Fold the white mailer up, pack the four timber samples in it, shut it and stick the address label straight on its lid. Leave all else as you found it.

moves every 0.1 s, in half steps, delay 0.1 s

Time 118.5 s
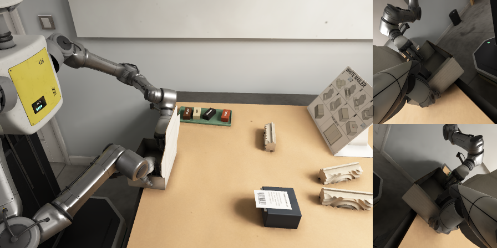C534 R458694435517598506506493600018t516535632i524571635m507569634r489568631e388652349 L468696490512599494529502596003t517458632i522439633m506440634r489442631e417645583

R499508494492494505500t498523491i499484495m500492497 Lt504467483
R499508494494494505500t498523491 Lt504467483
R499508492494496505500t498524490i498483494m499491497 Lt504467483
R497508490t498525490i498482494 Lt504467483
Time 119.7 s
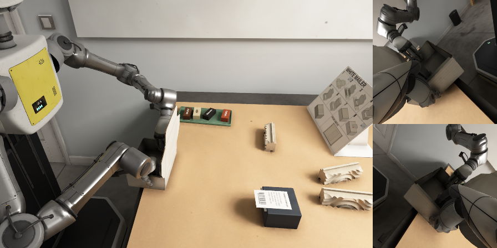C534 R458693434514599503502497600016t517538632i524572635m506570634r489565631e390650348 L468696490512599494529502596003t517458632i522438634m506440634r489441631e417645583

Rt496528487 Lt504467483
Rt496528487 Lt504467483
Rt495528486i498476491 Lt504467483
Rt495528486m500486494 Lt504467483
Rt495528487 Lt504467483
Rt494527487 Lt504467483
Rt494528487 Lt504467483
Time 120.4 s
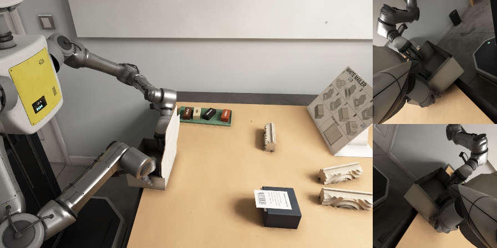C534 R458693434514599503502497600016t517538632i524572635m506569634r489565631e391650348 L468696490512599494529502596003t517458632i522438634m506440634r489441631e417645583

Rt494527487 Lt504467483
Rt493527487i498477492 Lt504467483
Rt493527487 Lt504467483
Rt493527487 Lt504467483
Rt492527487 Lt504467483
Rt492527487 Lt504467483
Rt492527487 Lt504467483
Rt492527487 Lt504467483
Rt492527487 Lt504467483
Rt492527487 Lt504467483
Rt492527487 Lt504467483
Rt492527487 Lt504467483
R497508486502500500500t492527487 Lt504467483
R497506486506500499500t492527487 Lt504467483
R497504486510498499500t492527488m500486494 Lt504467483
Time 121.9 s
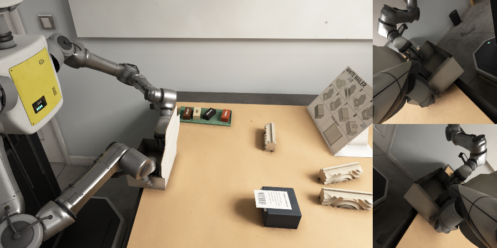C534 R458693434514599506502494600016t517539632i524572635m506569634r489565631e389650348 L468696490512599494529502596003t517458632i523438634m506439635r489441631e417645583

R499504486510498499500t492527488 Lt504467483
R499502488510500499500t492526488 Lt504467483
R497500490510500499500t491525488r500495498 Lt504467483
R497500490508500499500t491524488 Lt504467483
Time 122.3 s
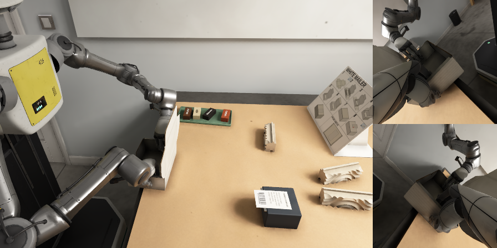C534 R458694433515598514502486599010t517541631i525568635m506566633r489564630e386651346 L468696489512599494529502596003t517458632i523438634m506439635r489441631e417645583

R499500492506500499500t492526488i498479492m500487495r500496499 Lt504467483
R499498494504500500500t492524489 Lt504467483
Rt491522490 Lt504467483
Rt492523490m499489496r500497499 Lt504467483
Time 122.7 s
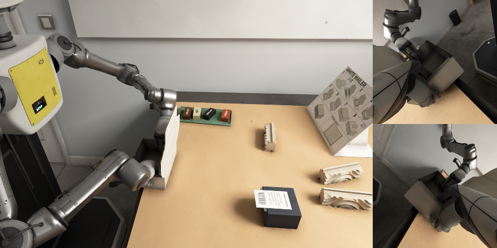C534 R458694433516597517502483599003t518544630i525564634m508563633r489562630e385651346 L468696489512599494529502596003t517458632i522438634m506439634r489441631e417645583

Rt492523490 Lt504467483
R498500498t492523489 Lt504467483
Rt492523489i497482493r500496499 Lt504467483
Rt492523489 Lt504467483
Rt492523489 Lt504467483
Rt492523489r500495498 Lt504467483
Rt492523489 Lt504467483
Rt492523489 Lt504467483
R498502498496498500500t492523489 Lt504467483
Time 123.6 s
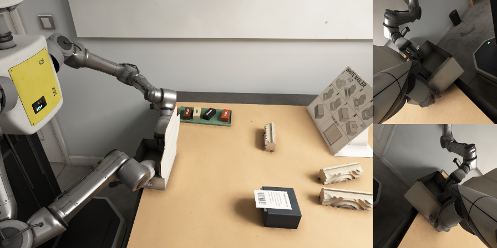C534 R458694433516597516502483599003t518544631i525564634m508563633r489561630e385651346 L468696489512599494529502596003t517458632i522438634m506439635r489441631e417645583

R498506500492498501500t492524489i497483493 Lt504467483
R498510500490500503500t492523489 Lt504467483
R500514500490500503500t492524489 Lt504467483
R500518500490500503500t492524489 Lt504467483
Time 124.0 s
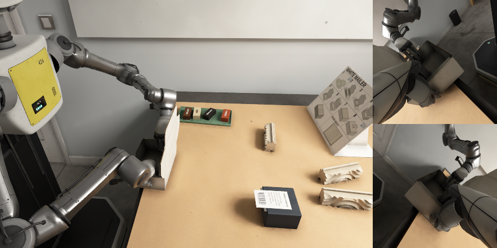C534 R458694433515598511502489599003t518544631i525564634m507562633r489561630e387650346 L467696489512599494529502596003t517458632i522438634m506439635r489441631e417645583

R500522500488500503500t492524489 Lt504467483
R500526500488500503500t503528486i498482493m499493498r500497499 Lt504467483
R500530500488500503500t503528486 Lt504467483
Rt503528486 Lt504467483
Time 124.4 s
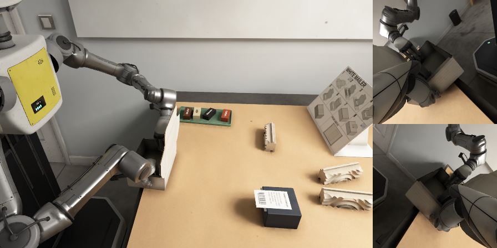C534 R458694433515599503502496600003t518544631i525564634m507563633r489560630e390650348 L467696489513599494529502596003t517458632i522438634m506439635r489441631e417645583

R498530498t503527486m499492497 Lt504467483
R498528498t503527486 Lt504467483
R498524498t503527486 Lt504467483
Rt503527486 Lt504467483
Rt503527486 Lt504467483
Rt503527486 Lt504467483
Rt503527486 Lt504467483
Rt503527486 Lt504467483
R498516500t503527486 L498512504t504467483
R498510500t503527486 L498506502t504467483
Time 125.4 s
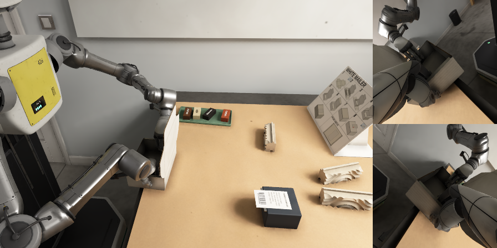C534 R458694433514599503502497600003t518545630i526565634m507563634r489561630e390650348 L467696489512599494529502596003t517458632i522438634m506439635r489441631e417645583

R500502500500500500500t503527486 L500502502500500500500t504467483
R502496500t503527486 L506498501t504467483
R520494500500496498500t503527486i496481492 L518498500500496498500t504467483
R540494498500494500500t503527486 L532498499500492500500t504467483
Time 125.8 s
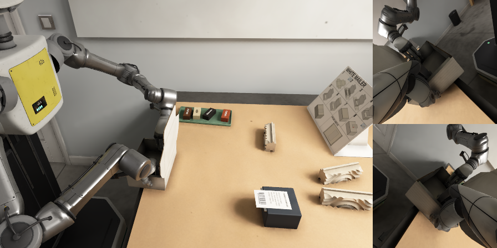C534 R459694433514599503502497600003t518544631i526565635m507563634r489561630e391649348 L469696490512599494529502596003t517458632i523438634m506439635r489441631e417645582

R550496497500492500500t502525488i497482493r500497499 L536498497498490500500t504467483
R554496497500492500500t501519492i499486495m499494497r500498499 L536498497500492500500t504467483
R552496497500492498500t502522490i499484494m499493497r500497499 L532498499500492498500t504467483
R546498498500494498500t502526487i498483493 L528498497500494498500t504467483
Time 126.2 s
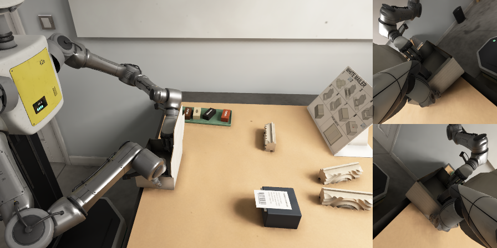C534 R470693432514599503497497600004t518544631i525565635m506563634r489561630e400646352 L476696489512599495524502597003t517458632i523438634m506439635r489441631e420644579

R526498498500496498500t503528485i497482492m500492496 L516498499t504467483
R508498499t502522490i498485494m500493497 L504498500500498500500t504467483
Rt501521490i498486494m500494497 Lt504467483r500505498
R498498500500500500500t502524488i498484493m500493496 Lt504467483
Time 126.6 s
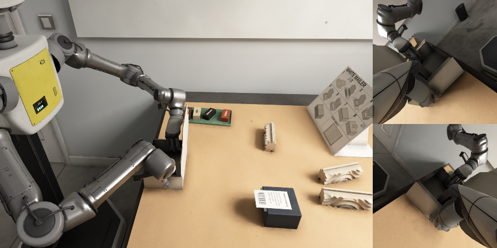C534 R475693432514599504494497600004t518544631i525565635m506563634r489561631e402645353 L480696489513599495521502598003t517458632i523438634m506439635r489441631e421644578

Rt501519492i498487495m500494497 Lt504467483
Rt501519491 Lt504467483
Rt501523489i499485494m500493497 Lt504467483
Rt501518493i499488496m500495498r500498499 Lt504467483
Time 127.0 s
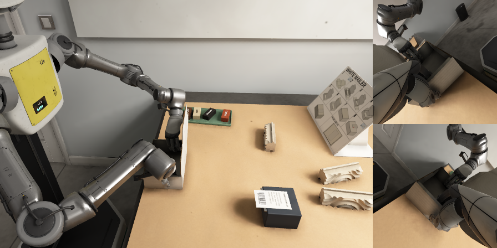C534 R475693432514599504494497600004t518544631i525565635m506563634r489561631e403645353 L479696489513599495521502598003t517458632i523438634m506439635r489441631e421644578

Rt500518493 Lt504467483
R496500498t500518493 Lt504467483
Rt501520491i498486495m500492497 Lt504467483
Rt501520491i498485495 Lt504467483
Rt501520492 Lt504467483
Rt501520492 Lt504467483
Rt501520491 Lt504467483 B502500500
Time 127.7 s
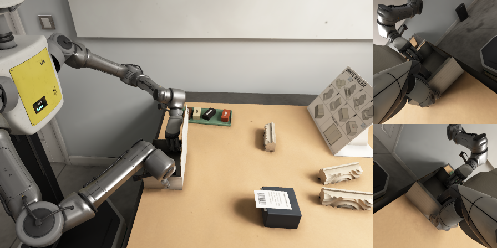C534 R475693431514599504494497600004t518544632i524565635m507563635r489562631e402645353 L479696489513599495521502598003t517458632i523438634m506439635r489441631e421644578

Rt501520491 Lt504467483 B511500500
Rt501520491 Lt504467483 B523500500
Rt501520491 Lt504467483 B534500501
Rt501520491 Lt504467483 B541500501
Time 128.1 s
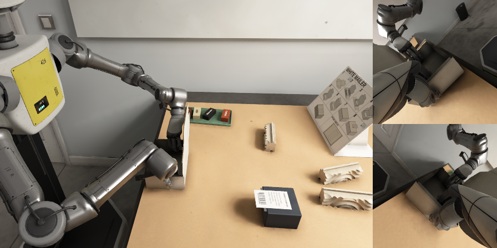C534 R481693431515599504494497600004t518544632i525565635m507563635r489562631e411645353 L485695488513599495521502598003t517458632i523438634m506439635r489441631e430644577

Rt501520491 Lt504467483 B545500501
Rt501521491 Lt504467483 B543500500
Rt501521491 Lt504467483 B537500500
Rt501521491 Lt504467483 B526500500
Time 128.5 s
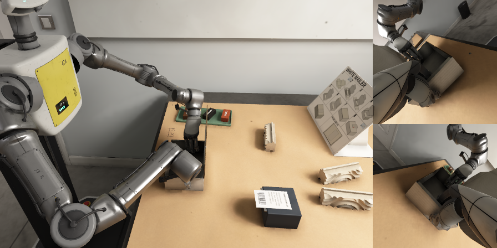C534 R500694429514599504494497600004t518544632i525565635m507563635r489562631e428645351 L504696487512599495521502598003t517458632i523438634m506439635r489441631e447644576

Rt501521490 Lt504467483 B514500500
Rt501521490 Lt504467483
Rt501521490m499491496 Lt504467483
Rt501520490 Lt504467483
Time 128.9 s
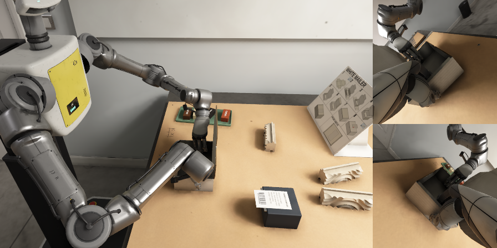C534 R504693429514599504494497600004t518544632i525565635m507563635r489562631e432645350 L509696486513599495521502598003t517458632i523438634m506439635r489441631e450644576

Rt501520490 Lt504467483
Rt501520491 Lt504467483
Rt501521491 Lt504467483
Rt501521491i499486495 Lt504467483
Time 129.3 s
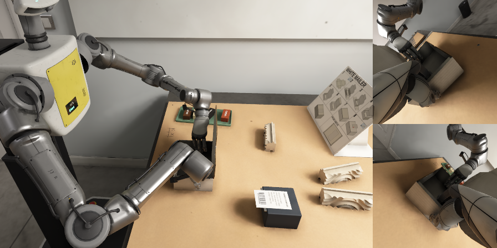C534 R505694429514599504494497600004t518544632i524565635m506563635r489561631e432645351 L509696486513599495521502598003t517458632i523438634m506439635r489441631e450644576

Rt501521491 Lt504467483
Rt501521491 Lt504467483
Rt501522490 Lt504467483i499519492
Rt500515494i498490497m500494498r500499500 Lt502478490i500512495m500507496r500503499
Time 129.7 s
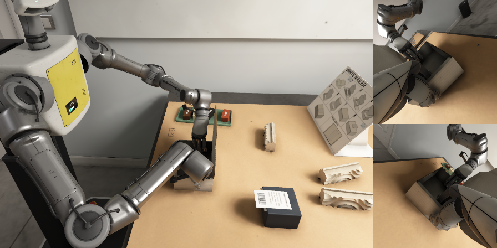C534 R505694429514599504494497600004t518544632i526565635m506563635r489562631e432645351 L509696486513599495521502598003t517458632i523438634m506439635r489441631e450644576

Rt500504499i500498500m500499500 Lt500495498i500503499m500502499r500501500
Rt500499500i500501500m500500499r500501500 Lt500501500i499500500m500499500r500499500
Rm500500499 Li499499500
Rt500499499i500500499m500501499r500501500 Lm500499500r500499500
Rt500499500i500501500m500501500r500501500 Lt500500499i500499500m500499500r500499500
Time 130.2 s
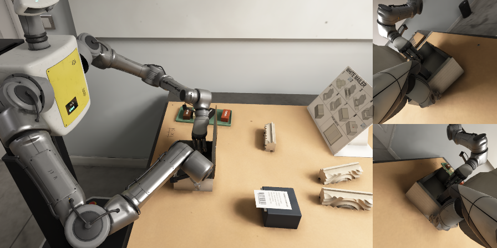C534 R504694429514599504494497600008t517542632i526567636m507565635r489563631e432645351 L509696486513599495521502598008t517460633i522436634m507437635r489439632e450644576

Rt499497500i500503500m500504500r500504500 Lt500503500i500497500m500496500r500496500
Rt498489501i500507500m500507500r500509500 Lt498510501i501490501m500491500r500491499
Rt498486501i499510499m500510500r500511500 Lt498513501i502485500m500489500r500488499
Rt497485502i499510500m500511501r500512500 Lt498514501i502486500m500488500r500490500
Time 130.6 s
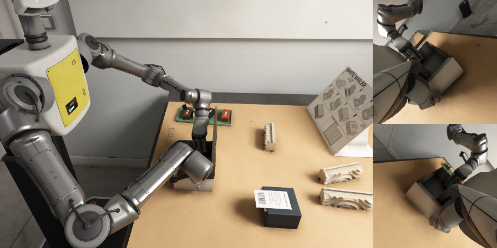C534 R504693429514599504494497600025t516532633i525574635m507572635r489571631e432645350 L509696486513599495521502598026t515469633i523426635m507429635r489431631e450644576

Rt498489501r500509500 Lt498510501i501491500m500491500r500488500
Rm500504500r500506500 Li501497501
hold
Li500502500
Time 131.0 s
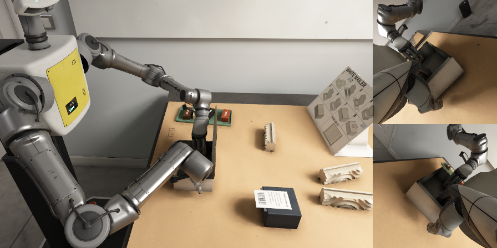C534 R504693429514599504494497600042t514522634i525580636m507580635r489581631e432645351 L509696486513599495521502598044t514479634i525418636m507420635r489419631e450644576

Li500502500
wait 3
R498490500 L498490500
R498468500 L498470500
R498444500 L498446500
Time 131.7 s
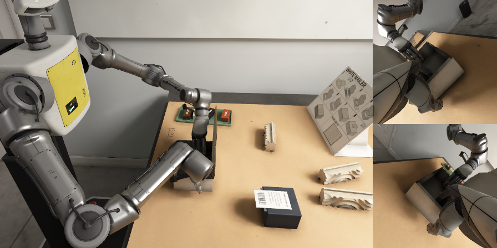C534 R504691429514599504494497600043t514522634i525580636m507580635r489581631e432644350 L509694486513599495521502598043t514479634i525419636m507420635r489419631e451643576

R498428500 L498428500
R498422498502504502500 L496422504500498500500
R495424488507516505500 L494426521500488502500
R492434481515530509500 L490438545498474504500
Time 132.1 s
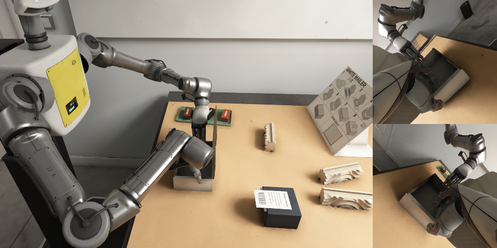C534 R504676428513599505499495600043t514522634i525580636m507580635r489581631e434638346 L508678488513599495517502598043t514479634i525419636m507420635r489419631e452637580

R487454471521544510500 L485460574498456504500
R485472465525552514500 L482480594496444504500
R484482461528558516500 L479490604497438506500
R484484459528560516500 L480492608499436506500
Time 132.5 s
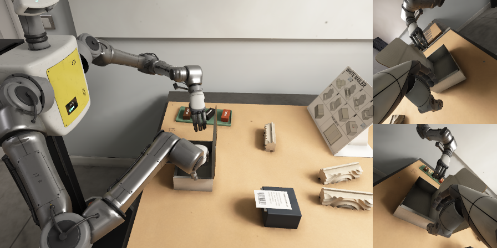C534 R502668422508598518535480592043t514522634i525580636m507580635r489581631e421640339 L505672506511599498480504598043t514479634i525419636m507420635r489419631e438634596

R482484459528558516500 L482494606499436506500
R484484459527558514500 L482492606499438506500e410494550
R484484461527560514500e424546499 L482492606499438506500e413494542
R482484461527560514500e427552511 L482492606498436504500
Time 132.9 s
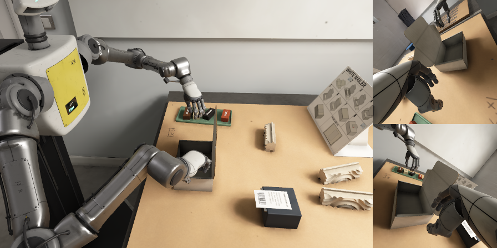C534 R499664414509594534571470564043t514522634i525580636m507580635r489581631e405647335 L501671528507600500439504579043t514479634i525419636m507420635r489419631e419631607

R480486462528558516500e430556520 L482494608498436504500
R482486461526558516500 L480492606499436506500
R483486463525556514500 L482492606501436506500
R485488469521548510500 L483500602501440506500
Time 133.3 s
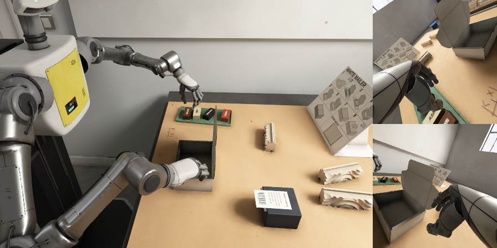C534 R495660407516587546593471523043t514522634i525580636m507580635r489581631e391658340 L498669551503600500410503543043t514479634i525419636m507420635r489419631e402629613

R490494481511528507500 L484520588500450504500
L488540565500462504500
L493550535502478502500
L497546510
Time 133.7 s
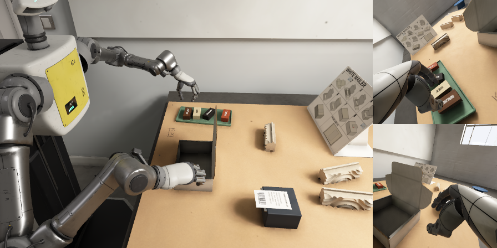C534 R494660405519585549596473510043t514522634i525580636m507580635r489581631e388662343 L496675565500600499401500517043t514479634i525419636m507420635r489419631e394633613

L498526500
hold
hold
L490526497500502500500
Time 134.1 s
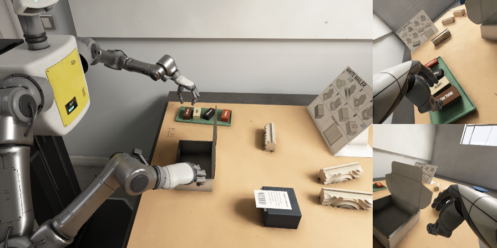C534 R494660405519585548596473510043t514522634i525580636m507580635r489581631e388662343 L496679565500600500401500516043t514479634i525419636m507420635r489419631e393635612

L485554493500504500500
L486562495
L490552497
L492536499
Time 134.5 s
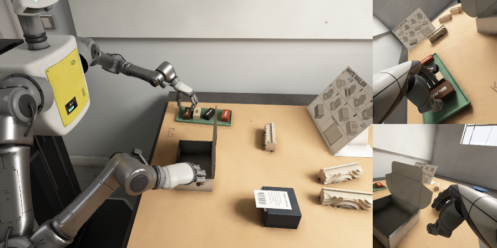C534 R494660405519585548596473510043t514522634i525580636m507580635r489581631e388662343 L493690564500600500402500518043t514479634i525419636m507420635r489419631e389641609

L490522501
L484520503m500499501
L480522504
Li500502500m500501502
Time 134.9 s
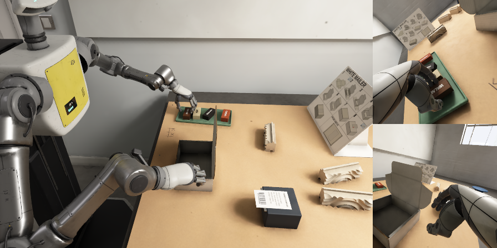C534 R494660404519585548596473510043t514522634i525580636m507580635r489581631e388662343 L492691564503600500402503518046t514479634i525417636m507417634r489419631e387643608

Lm500503502
Li500505500
Lm500505503
L488520503i499506500
L488514503i499506499m500506502
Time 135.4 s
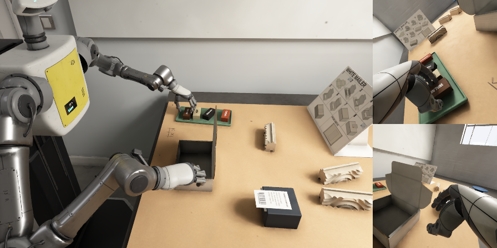C534 R494660404519585548596473510043t514522634i525580636m507580635r489581631e388662343 L492691564504600500402504518046t514479634i525417636m506417635r489419631e386643608

L488510503i499506499
L488508503i500505499m500507501
L488506503m500508501
L486506503i500505499m500508500
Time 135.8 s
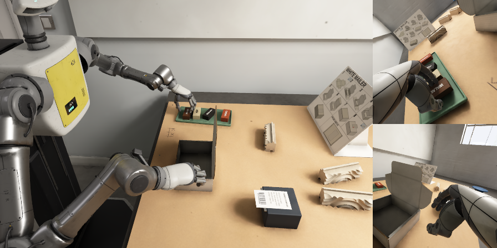C534 R495660404519585548596473510043t514522634i525580636m507580635r489581631e388662343 L491691564502600500402502518042t514479634i525422635m507420636r489419631e386642609

L490504501i500498500
L490508501i500496501
Lm500505499
L492512501m500505499
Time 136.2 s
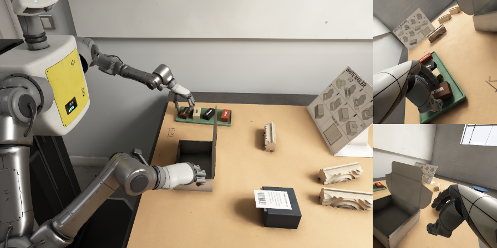C534 R494660405519585548596473510043t514522634i525580636m507580635r489581631e388662343 L490691564502600500402502518043t514479634i525420636m507419637r489419631e385641609

L494516501
L494518501m500505499
L494520501
L494520501
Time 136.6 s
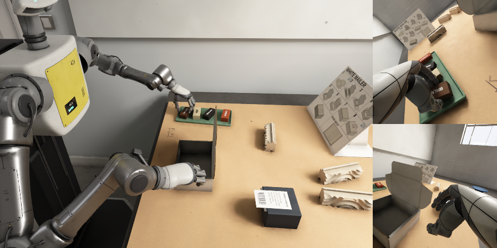C534 R494660404519585548596473510043t514522634i525580636m507580635r489581631e388662343 L491691564503600500402503518043t514479634i525420636m507420635r489419631e386642608

L492520501
L492520501
Lm500502502
hold
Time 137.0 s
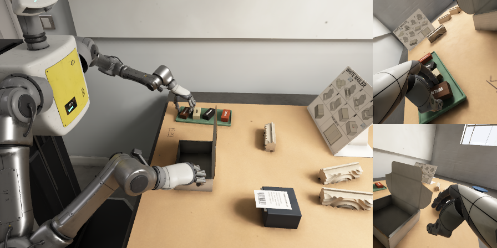C534 R494660404519585548596473510043t514522634i525580636m507580635r489581631e388662343 L491692564503600501402503518042t514479634i525420636m506421633r489419631e386643608

Lm500501503
hold
L492508501m500500504
L494498501499502508500
L496494500499504506500m500500503
L500492498498506504500
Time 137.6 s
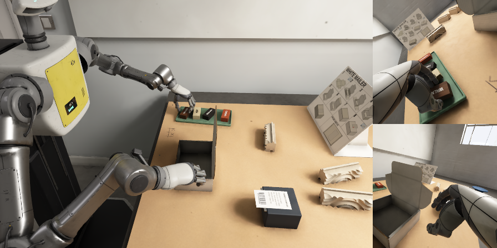C534 R494660405519585548596473510043t514522634i525580636m507580635r489581631e388662343 L491691564501600500402501520043t514479634i525420636m506421637r489419631e387641609

L502492496500508502500m500499501
L505494493500510502500m500499500
L504500496500510502500m500499499
L502506498500508500500m500499498
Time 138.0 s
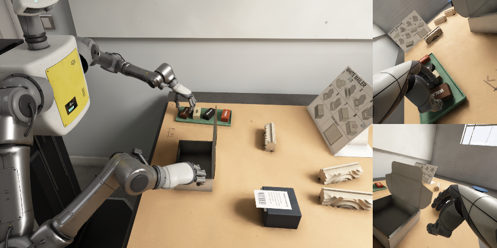C534 R494660405519585548596473510043t514522634i525580636m507580635r489581631e388662343 L492690563500600500403500526043t514479634i525420636m506420637r489419631e389638611

L498512500
L498512500
L494510501
L492506501
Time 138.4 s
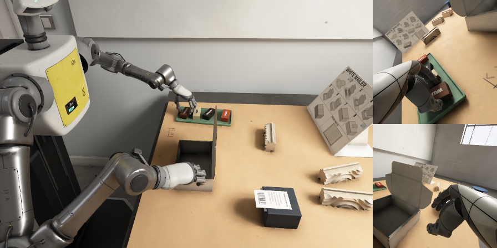C534 R494660405519585548596473510043t514522634i525580636m507580635r489581631e388662343 L492693563500600500404500528043t514479634i525420636m506419636r489419631e389639610

L490504501
L490504501
hold
L496502498
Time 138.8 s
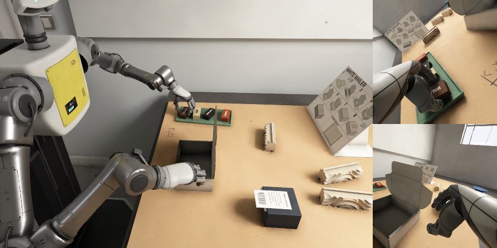C534 R494660405519585548596473510043t514522634i525580636m507580635r489581631e388662343 L490694564500600500404500528044t514479634i525420636m506419636r489419631e387639610

L498502498
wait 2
L498498500
Lt500498500i500503500m500502500r500501500
Lt501495500i500506500m500505500r500504500
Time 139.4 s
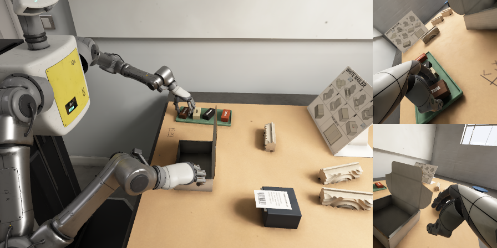C534 R494660405519585548596473510043t514522634i525580636m507580635r489581631e388662343 L490694564500600500404500528043t514479634i525420636m506419636r489419631e387639610

Lt501495500i500507500m500505500
L498498500500502500500t501495500i500507500m500506500r500504500
Lt500497499i500503499m500501499r500505500
L498498498500502500500t501489498i500506498m500502499r500507500
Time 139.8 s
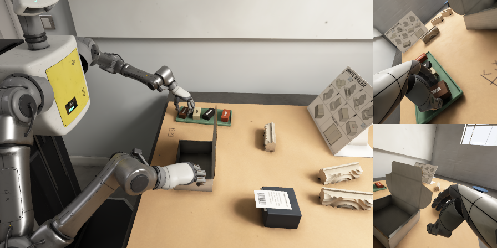C534 R494660405519585548596473510043t514522634i525580636m507580635r489581631e388662343 L490694564500600500404500528035t514476635i525426636m506424636r489423631e387639610

Lt502480495i499509497m500504498r500501500
Lt502478494i499510497r500502499
L498498500t502478494i499511497m500505498r500503499
Lt502480495i499512497r500503499
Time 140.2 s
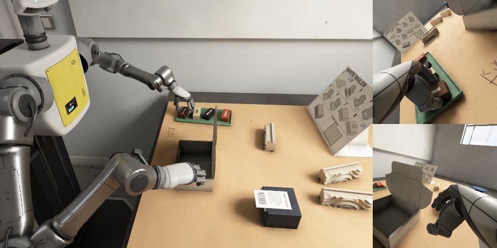C534 R494660405519585548596473510043t514522634i525580636m507580635r489581631e388662343 L490694564500600500404500529033t515474634i525426635m506424635r489423631e387639610

Lt501480495m500506499
Lt501480495
Lt501480495
L498494500t501480495
L498476498t501480495
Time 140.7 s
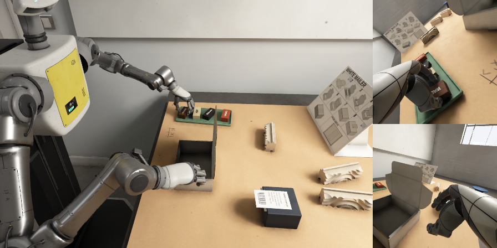C534 R494660405519585548596473510043t514522634i525580636m507580635r489581631e388662343 L490694564500600500404500529033t515474634i525426635m506424635r489423631e387638611

L500452498t501480495
L501428492500504500500t501480495
L502418480500510500500t501480495
L510432451500524500500t501480495
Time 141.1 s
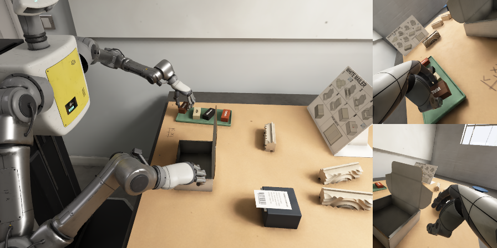C534 R494660405519585548596473510043t514522634i525580636m507580635r489581631e388662343 L491681562500600500405500532033t515474634i525426635m506424635r489423631e390630614

L517454424500536500500t501480495
L522472408500544500500t501480495
L523480399498548500500t501480495e587504482
L523484398498550500500t501480495e592512472
